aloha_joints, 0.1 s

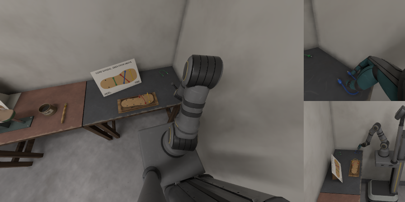R joints 19 22 -5 141 25 -32 40, 421 -185 97, 53 10 -84, 19 -98 0, 10, tips 13 23 104, 13 55 105, 5 37 62. Torso joints 565. Base. Camera 5 142 741, 50 -12 -86, -24 -97 0
[0.340, 0.388, -0.081, 2.462, 0.441, -0.557, 0.691, 0.13, 0.013, 0.023, 0.104, 0.013, 0.055, 0.105, 0.005, 0.037, 0.062, 0.565, 0.000, 0.000, 0.000]

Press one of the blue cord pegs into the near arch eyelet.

[0.321, 0.561, -0.034, 2.432, 0.563, -0.770, 0.847, 0.13, 0.012, 0.023, 0.104, 0.012, 0.055, 0.105, 0.005, 0.037, 0.062, 0.564, 0.000, 0.000, 0.000]
